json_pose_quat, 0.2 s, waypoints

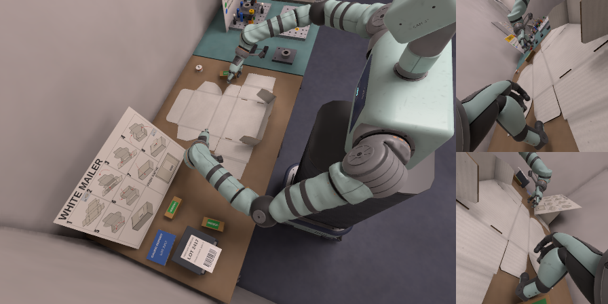R 564 -206 43, 15 15 -98, 32 93 19, 29, tips 13 10 91, 13 68 92, 5 37 62. L 568 137 29, 16 -15 -98, -32 93 -19, 30, tips 13 -10 91, 13 -68 92, 5 -36 63. Base. Camera 228 515 896, 25 -38 -89, -93 -34 -12
{"right": {"position": [0.564, -0.206, 0.043], "rotation": [0.064, 0.167, 0.980, 0.088], "gripper": 0.029, "thumb": [0.013, 0.010, 0.091], "index": [0.013, 0.068, 0.092], "middle": [0.005, 0.037, 0.062]}, "left": {"position": [0.568, 0.137, 0.029], "rotation": [0.066, -0.167, 0.980, -0.087], "gripper": 0.030, "thumb": [0.013, -0.010, 0.091], "index": [0.013, -0.068, 0.092], "middle": [0.005, -0.036, 0.063]}, "base": [0.000, 0.000, 0.000]}

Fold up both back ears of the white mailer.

{"right": {"position": [0.565, -0.202, 0.030], "rotation": [0.065, 0.169, 0.980, 0.085], "thumb": [0.013, 0.011, 0.091], "index": [0.013, 0.069, 0.092], "middle": [0.005, 0.037, 0.063]}, "left": {"thumb": [0.013, -0.009, 0.090], "middle": [0.005, -0.037, 0.063]}}
